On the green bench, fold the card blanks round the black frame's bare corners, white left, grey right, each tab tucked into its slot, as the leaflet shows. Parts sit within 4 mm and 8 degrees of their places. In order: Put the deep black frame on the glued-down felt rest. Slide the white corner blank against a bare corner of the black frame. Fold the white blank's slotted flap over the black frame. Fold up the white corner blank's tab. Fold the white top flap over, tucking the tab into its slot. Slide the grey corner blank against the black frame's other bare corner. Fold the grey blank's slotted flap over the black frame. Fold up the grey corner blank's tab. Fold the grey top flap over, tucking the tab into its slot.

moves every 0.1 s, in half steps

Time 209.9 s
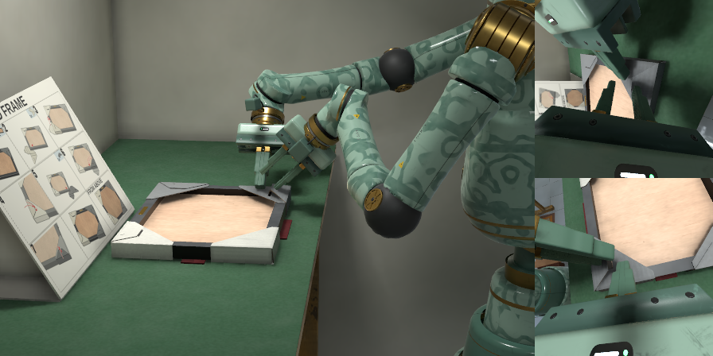C517 R498634676489576435401499516000e572585731 L502628670433571524567571476030e552617591

L497508501
L497508501
L497510501
L496512499
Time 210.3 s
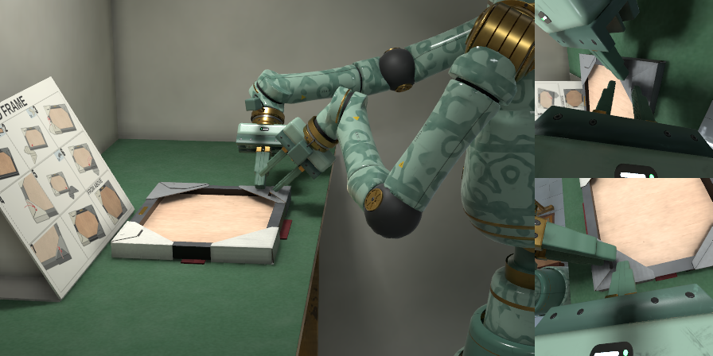C517 R498634676489576436401499516000e572585731 L501629669433571524566571476030e552617590

L496512499
L496512499
hold
hold
L497508498
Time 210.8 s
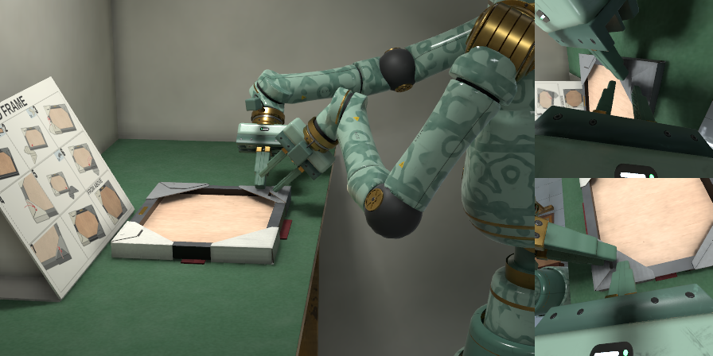C517 R498634676489576436401499516000e572585731 L501630669433570524566571476029e552617590

L498506496
hold
L498502496
L498502496
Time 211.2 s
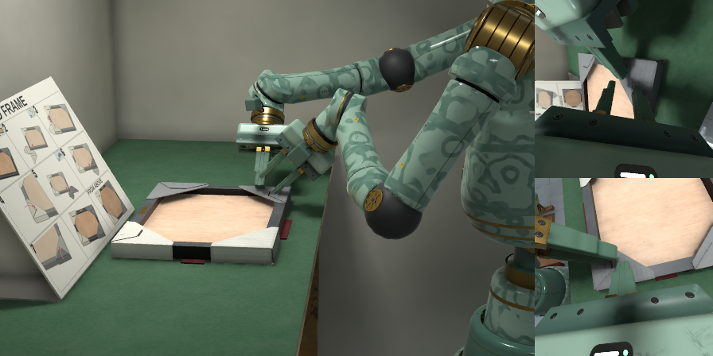C517 R498634676489576435401499516000e572585731 L501630669433571524567571476030e552617589

L498504496
L497506498
hold
hold
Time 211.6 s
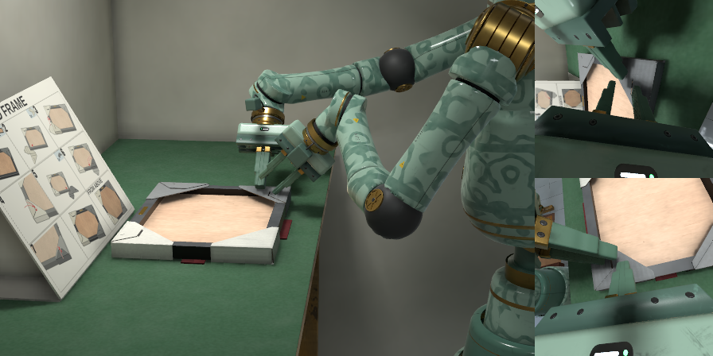C517 R498634676489576435401499516000e572585731 L501631669434571524567571477030e552617589

L499494497e494496498
R500504500 L502484497
R499504497 L508470498
R499504494 L513462499
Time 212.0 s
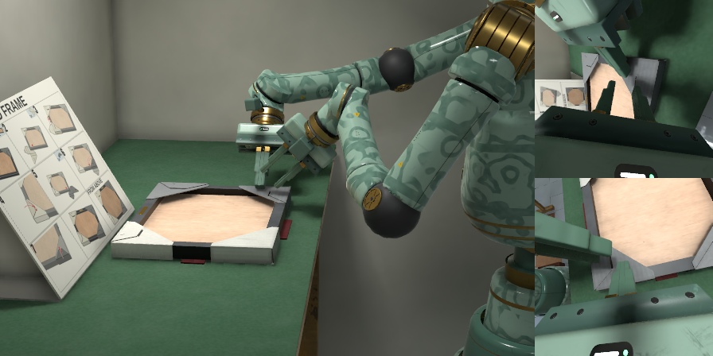C517 R498634676490576436401500516000e572585731 L503626668434571524567571476030e552616590

R500504493 L508474498
hold
hold
hold
R501486496 L501480498
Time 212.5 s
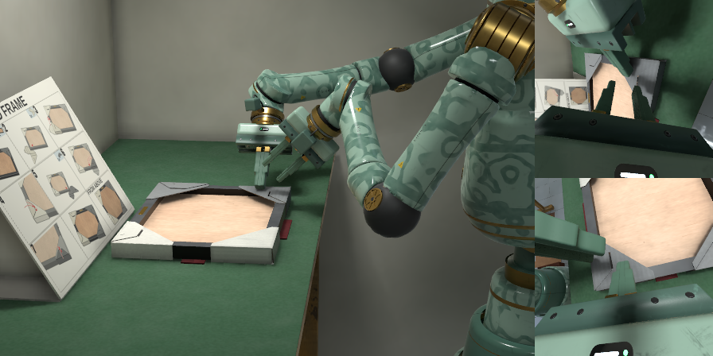C517 R498634675489576436401500516000e572584730 L503624668433571524567571476030e552617591

R501464498500500500540 L504460498500500500540
R501438506500500500540 L513440495500500500540
R504422515500500500540 L520426492500500500540
R506418523500500500540 L527422489500498500514
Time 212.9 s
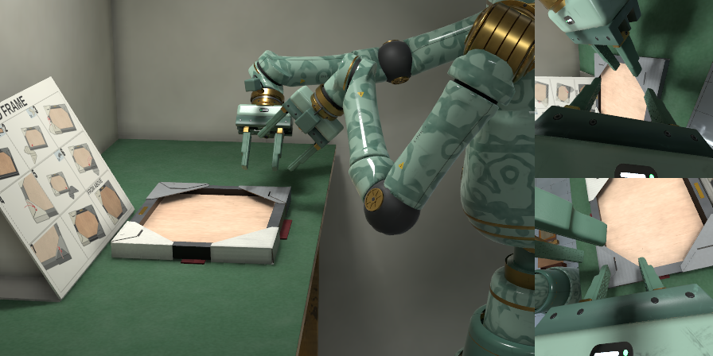C517 R498622676489576436401499516050e572580735 L506611667434571525567571476076e553618598

R506424531500498500530 L530426489
R507440529 L526442491
R505458521 L517458493
R503478509 L509478494
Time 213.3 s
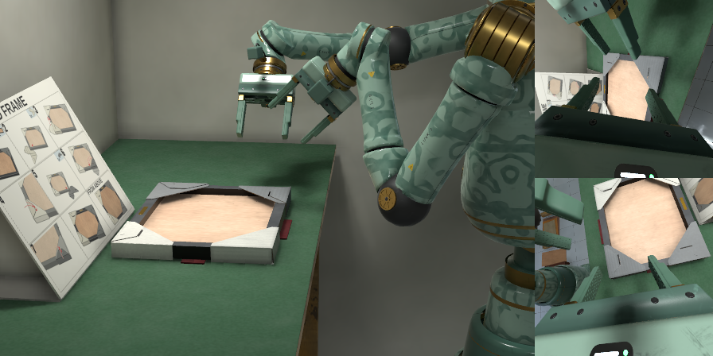C517 R499609682489576436401499515080e572574741 L511599666434571525567571476080e561620615

R501492503
hold
hold
hold
hold
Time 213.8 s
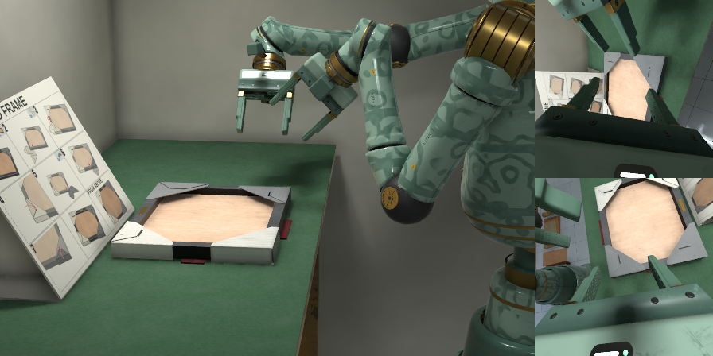C517 R499608683490576436401499515080e572573742 L511597665433571524567571476080e562620616

R502500501
hold
hold
hold
hold
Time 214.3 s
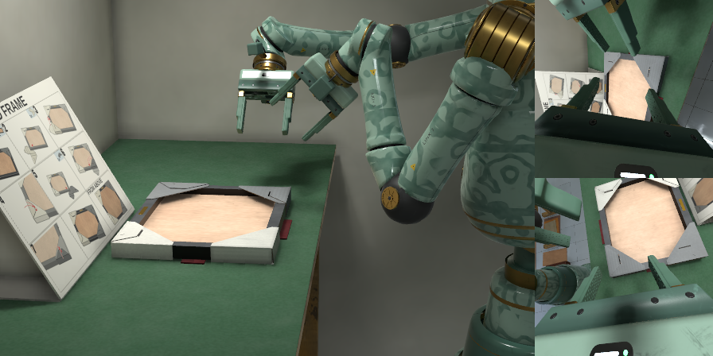C517 R499608683490576436401499515080e572573742 L511597665433571524567571476080e562620616

hold
hold
hold
hold
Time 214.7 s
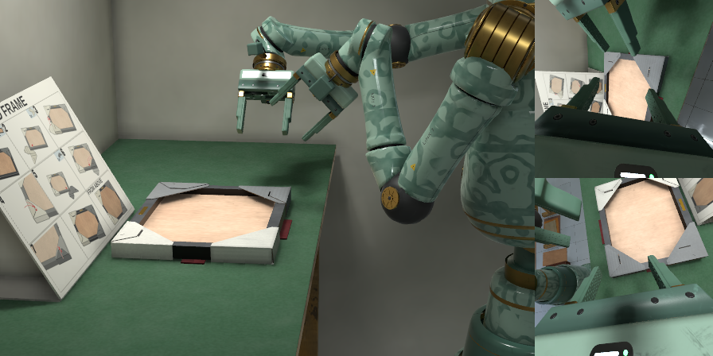C517 R499608683490576436401499515080e572573742 L511597665433571524567571476080e562620616

done
